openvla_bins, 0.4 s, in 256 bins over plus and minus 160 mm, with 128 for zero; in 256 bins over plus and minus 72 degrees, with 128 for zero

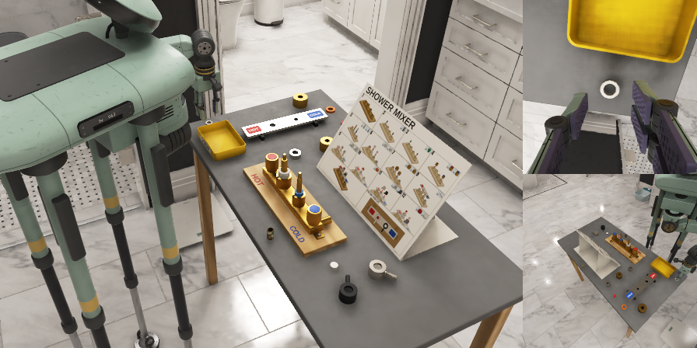R -180 -215 1764, 0 76 64, -82 37 -44, 44. Base. Camera 1022, 0 -77 -64

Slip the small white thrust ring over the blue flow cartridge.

128 147 144 128 128 128 73 128 128 128
